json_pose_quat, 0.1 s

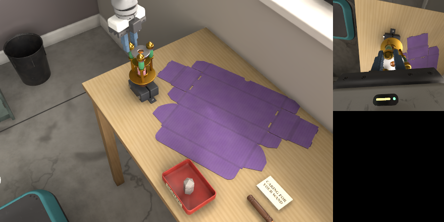R 683 32 199, 1 0 -100, 98 21 1, 23. Camera 292 -730 926, 36 51 -78, 82 -58 -1
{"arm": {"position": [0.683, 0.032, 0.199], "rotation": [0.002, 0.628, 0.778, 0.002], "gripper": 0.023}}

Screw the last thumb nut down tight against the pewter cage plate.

{"arm": {"position": [0.682, 0.031, 0.200], "rotation": [0.003, 0.808, 0.589, 0.002], "gripper": 0.012}}
